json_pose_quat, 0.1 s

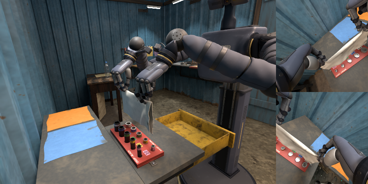R 650 -104 1027, 2 1 -100, 99 15 2, 0, tips 15 30 124, 24 43 123, 7 43 124, -10 43 56, -22 42 51. L 638 80 1028, -1 -5 -100, -99 16 0, 0, tips 12 -44 124, 25 -49 125, 6 -57 125, -10 -43 56, -22 -42 51. Base. Camera 905 496 1207, -47 -84 -29, -86 50 -5
{"right": {"position": [0.650, -0.104, 1.027], "rotation": [0.006, 0.651, 0.759, 0.011], "gripper": 0.000, "thumb": [0.015, 0.030, 0.124], "index": [0.024, 0.043, 0.123], "middle": [0.007, 0.043, 0.124], "ring": [-0.010, 0.043, 0.056], "little": [-0.022, 0.042, 0.051]}, "left": {"position": [0.638, 0.080, 1.028], "rotation": [0.020, 0.648, -0.761, 0.017], "gripper": 0.000, "thumb": [0.012, -0.044, 0.124], "index": [0.025, -0.049, 0.125], "middle": [0.006, -0.057, 0.125], "ring": [-0.010, -0.043, 0.056], "little": [-0.022, -0.042, 0.051]}, "base": [0.000, 0.000, 0.000]}

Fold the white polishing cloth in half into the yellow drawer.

{"right": {"position": [0.650, -0.105, 1.027], "thumb": [0.017, 0.050, 0.118], "index": [0.020, 0.037, 0.120], "middle": [0.005, 0.037, 0.120], "little": [-0.021, 0.041, 0.051]}, "left": {"thumb": [0.017, -0.065, 0.115], "index": [0.020, -0.038, 0.120], "middle": [0.005, -0.048, 0.120], "little": [-0.021, -0.041, 0.051]}, "base": [-0.043, 0.000, 0.001]}
